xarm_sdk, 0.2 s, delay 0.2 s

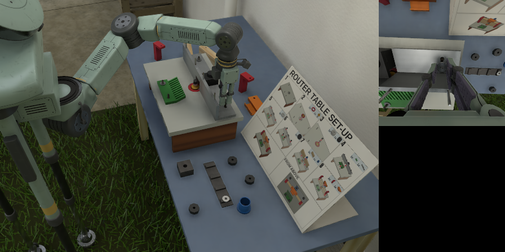R 753 9 182, 0 0 -100, 4 -100 0, 20. Base. Camera 344 -894 1030, 21 67 -71, 96 -29 1
arm.set_servo_cartesian([753.0, 8.8, 182.4, -180.0, -0.2, 2.3])
arm.set_gripper_position(144)
base.move(0.0, 0.0, 0.0)

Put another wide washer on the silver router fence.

arm.set_servo_cartesian([760.9, 8.4, 174.8, -180.3, 0.4, 2.3])
arm.set_gripper_position(107)
base.move(0.2, 0.2, 0.0)
